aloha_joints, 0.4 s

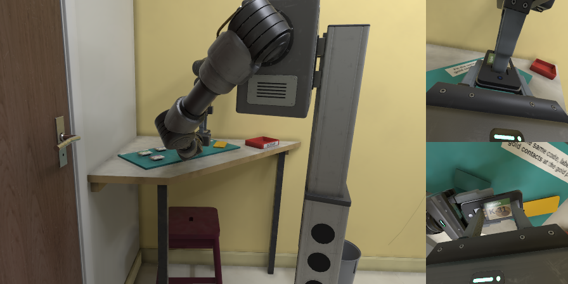R joints 98 53 -116 119 -70 -5 -36, 430 -359 960, 0 0 -100, 16 -99 0, 55. L joints 47 -15 -108 56 23 10 -121, 428 -347 935, 16 -99 0, -99 -16 0, 58. Torso joints 819. Base. Camera -55 878 1214, 32 -92 -23, -94 -34 4
[0.825, -0.265, -1.878, 0.971, 0.401, 0.167, -2.116, 0.52, 1.715, 0.932, -2.027, 2.077, -1.228, -0.084, -0.622, 0.50, 0.819, 0.000, 0.000, 0.000]

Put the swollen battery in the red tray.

[0.824, -0.265, -1.879, 0.971, 0.401, 0.166, -2.117, 0.43, 1.761, 0.990, -2.017, 2.129, -1.269, -0.059, -0.601, 0.41, 0.819, 0.000, 0.000, 0.000]
